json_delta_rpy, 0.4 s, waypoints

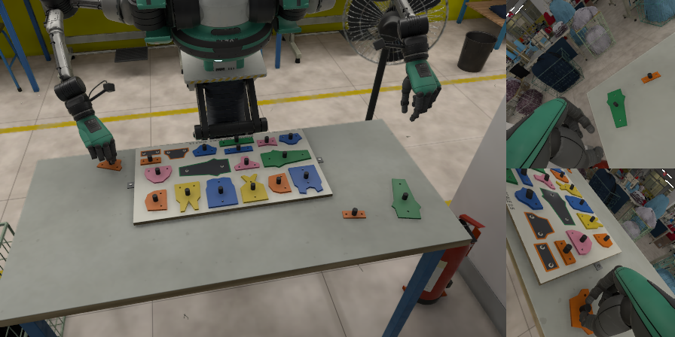R 314 -389 15, 0 -1 -100, 85 52 0, 4, tips 15 33 124, 16 60 126, 6 43 74, -10 40 66, -22 39 60. L 468 447 174, 0 0 -100, -100 -8 0, 12, tips 15 -27 125, 15 -66 126, 7 -43 74, -10 -40 66, -21 -39 59. Base. Camera 1261 -135 783, -72 14 -68, 19 98 0

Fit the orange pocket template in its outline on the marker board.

{"right": {"position": {"x": 0.0, "y": -1.0, "z": -4.3}, "rotation": {"roll": 0.0, "pitch": 0.1, "yaw": 0.6}, "grip": 0.00, "thumb": {"thumb_x": 0.8, "thumb_y": 10.8, "thumb_z": -3.5}, "index": {"index_x": 1.3, "index_y": -11.8, "index_z": -3.3}, "middle": {"middle_x": 0.0, "middle_y": 0.0, "middle_z": -3.0}, "ring": {"ring_x": 0.0, "ring_y": 0.0, "ring_z": -3.0}, "little": {"little_x": 1.0, "little_y": 0.0, "little_z": -2.0}}, "left": {"position": {"x": -0.4, "y": 0.5, "z": -0.4}, "rotation": {"roll": 0.2, "pitch": -0.1, "yaw": -0.5}, "thumb": {"thumb_x": 0.1, "thumb_y": 0.1, "thumb_z": 0.0}, "index": {"index_x": -0.1, "index_y": 0.3, "index_z": -0.1}, "middle": {"middle_x": -0.1, "middle_y": -0.3, "middle_z": -0.1}, "ring": {"ring_x": -0.1, "ring_y": 0.1, "ring_z": 0.0}, "little": {"little_x": 0.3, "little_y": 0.0, "little_z": 0.0}}, "base": {"forward": 0.2, "left": -0.1, "turn_left": 0.0}}
